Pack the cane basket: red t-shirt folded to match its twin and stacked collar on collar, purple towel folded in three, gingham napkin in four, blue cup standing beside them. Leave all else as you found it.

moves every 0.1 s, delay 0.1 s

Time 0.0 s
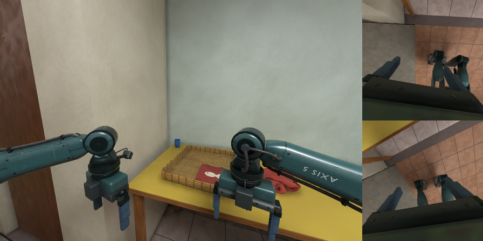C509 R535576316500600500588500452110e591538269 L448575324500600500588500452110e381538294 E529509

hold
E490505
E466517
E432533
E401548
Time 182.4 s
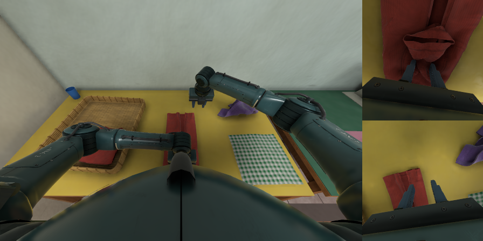C550 R520615374500596528600500500042e575560308 L497644304500600500600500500035e423578300 E500550

hold
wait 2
L498486500
L498470500499500499500
L499461500
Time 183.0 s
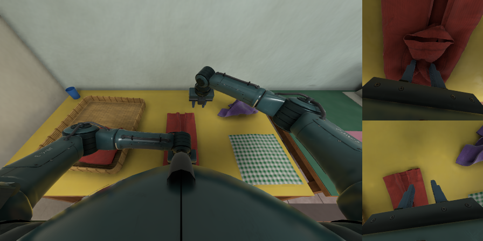C550 R520615374500596528600500500042e575560308 L496640304500600500600500500035e422576301 E500550

L497463502500500500503
L490470516501500501500
L483477531502500500503
L479481539503500500500e482480504
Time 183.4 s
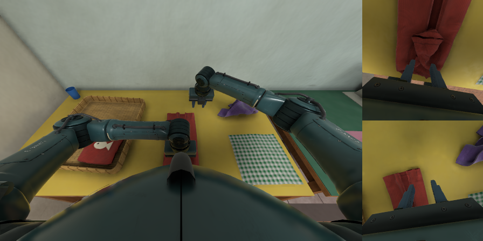C550 R520615374500596528600500500042e575560308 L495627307500600500600500500038e420571303 E500550

L479482540504500500500e483479504
L479481540504500500500
L480483537503500500500
L488489523
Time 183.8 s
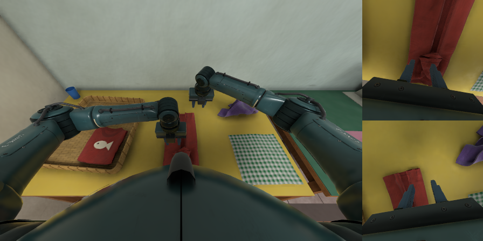C550 R520615374500596528600500500042e575560308 L486618323501600505600499500040e412563305 E500550

L496496508501500501503
hold
L500500500500500500500
hold
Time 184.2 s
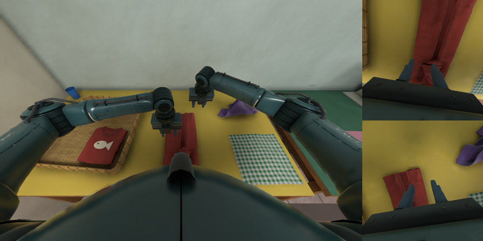C550 R520615374500596528600500500042e575560308 L482615329500600507600500500043e410561305 E500550

hold
hold
R499505504502494501500 L499505516503506499500
R498509508503488501500 L497510532507512497500
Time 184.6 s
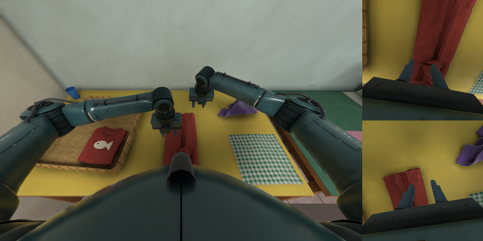C550 R520615375499596528600500501042e576560308 L482615330501600507600499499043e410561305 E500550

R498512509504485501500 L495512539508514497500
R496511509504485501500 L495511539508515497500
R497511509504485502500 L495510539508515497500
R497510509504485502500 L496511539508515497497e499498500
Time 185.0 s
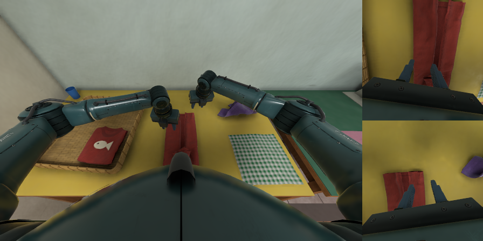C550 R519619378492595532598501519042e576562307 L480620344507599516598497480043e409561304 E500550

R498511509504485502500 L496511539509515497497
R497511508504485501500 L496510539509515496500
R496511508504485501500 L496510538508514496500
R496510509504485502497 L496510539508514497500
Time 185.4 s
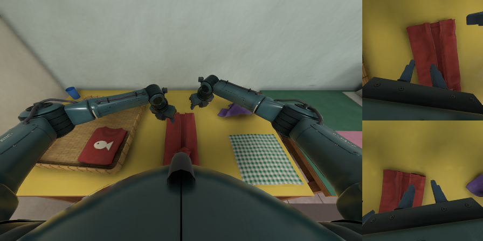C550 R518624382482592534590502544042e576565306 L478625363517595525590495456040e410562304 E500550

R497511509504485502497 L496510539509515497500
R498511508504485501500 L496510538508515497500
R497511508504485501500 L496510538508515497500
R497510508504486502500 L497510535508514497500
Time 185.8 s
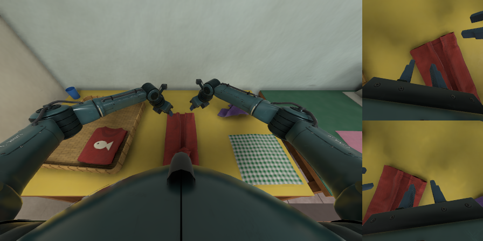C550 R516629386472590534578501563039e573567306 L476629379528591531578498437040e416564305 E500550

R498506504503491501500 L498506522506508498500
R500502501501497500500
hold
hold
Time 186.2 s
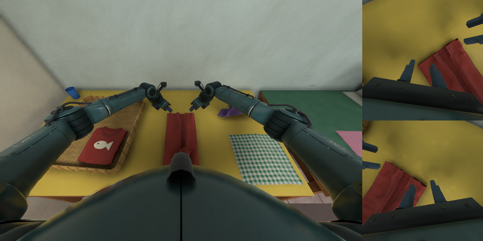C550 R516631387467588533571500571039e572568306 L475631387533588534571500430040e419566306 E500550

R498511499500500500503 L500511500499501500500
R497521499 L500522500499501500503
R497527498 L500527499
R498524499 L499524500
